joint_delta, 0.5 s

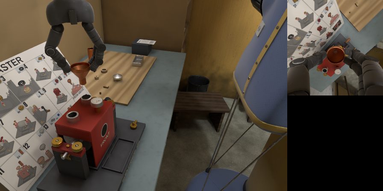R joints 124 1 -109 95 -69 32 -30, 686 189 1054, 0 -1 -100, -84 -55 0, 49, tips 0 -36 176, 15 35 178, -15 35 178. Torso joints 606. Camera 420 673 1293, 13 -83 -55, -98 -18 3

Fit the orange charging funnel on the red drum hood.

R523401519413503550443485t500511497i500490498m500491498
